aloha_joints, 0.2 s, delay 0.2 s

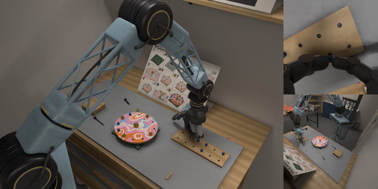R joints -16 48 0 96 0 36 -72, 739 196 902, 0 0 -100, 3 100 0, 4, tips 0 -16 158, 30 119 162, 0 12 160, -30 120 160. Torso joints 583. Camera 164 -516 1778, 32 74 -59, 92 -39 2
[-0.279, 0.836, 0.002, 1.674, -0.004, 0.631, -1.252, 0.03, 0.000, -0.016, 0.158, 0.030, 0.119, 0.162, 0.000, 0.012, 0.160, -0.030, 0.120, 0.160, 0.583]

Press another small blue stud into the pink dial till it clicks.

[-0.347, 0.740, 0.004, 1.738, -0.006, 0.664, -1.181, 0.00, 0.000, -0.010, 0.155, 0.030, 0.112, 0.167, 0.000, 0.003, 0.156, -0.030, 0.113, 0.166, 0.583]
